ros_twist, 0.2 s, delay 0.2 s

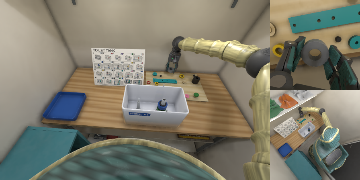R 944 -81 101, 1 -1 -100, 27 96 -1, 53. Base. Camera 126 20 704, 63 17 -75, 26 -97 0

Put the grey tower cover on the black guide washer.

twist: {linear: {x: -0.116, y: 0.011, z: 0.080}, angular: {x: 0.00, y: 0.02, z: -0.72}}
gripper: {position: 0.043}
cmd_vel: {linear: {x: 0.000, y: 0.000}, angular: {z: 0.00}}
